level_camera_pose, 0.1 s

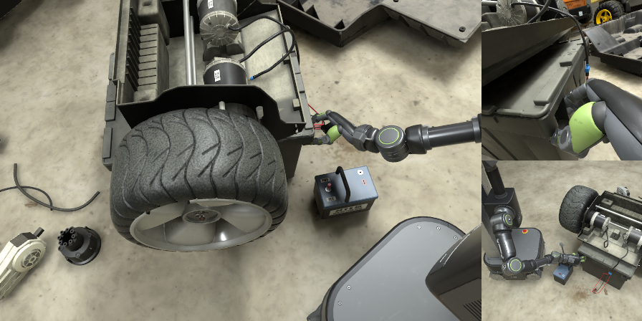R 99 862 534, -84 54 -8, -9 0 100, 37, tips 13 28 112, 24 82 114, 8 81 115, -12 47 56, -26 45 51. Camera 1119, -9 88 47, 99 10 0
R525715383416554492491500600037t500500500i500500500m500500500r500500500l500500500

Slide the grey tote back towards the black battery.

R522715373415553496495500600022t509540478i499473497m498474492
